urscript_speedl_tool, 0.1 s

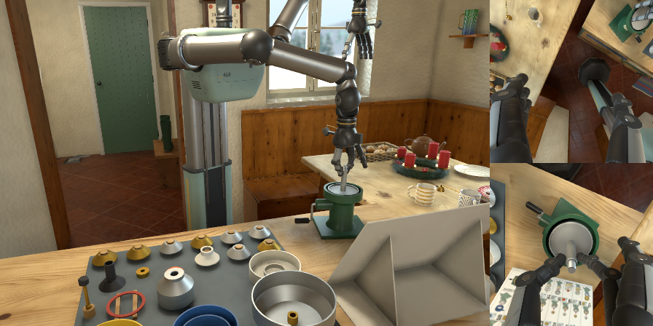R 320 391 1091, 2 100 0, 77 -2 63, 15, tips 0 -17 145, 23 78 145, 0 15 147, -23 87 141. L 449 41 1485, 0 100 0, -77 0 -63, 126, tips 0 76 145, 23 -74 147, 0 -74 147, -23 -74 147. Base. Camera 607, -1 31 95, 100 2 0

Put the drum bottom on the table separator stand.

speedl(in_tool([0.007, -0.009, -0.126, 0.00, 0.00, 0.00]), a=5) # right
rq_move(224) # right
set_thumb([0.000, 0.000, 0.000]) # right
set_index([0.000, 0.000, 0.000]) # right
set_middle([0.000, 0.000, 0.000]) # right
set_ring([0.000, 0.000, 0.000]) # right
speedl(in_tool([0.000, 0.000, 0.000, 0.00, 0.00, 0.00]), a=5) # left
rq_move(0) # left
set_thumb([0.000, 0.000, 0.000]) # left
set_index([0.000, 0.000, 0.000]) # left
set_middle([0.000, 0.000, 0.000]) # left
set_ring([0.000, 0.000, 0.000]) # left
set_base([0.000, 0.000, 0.00])
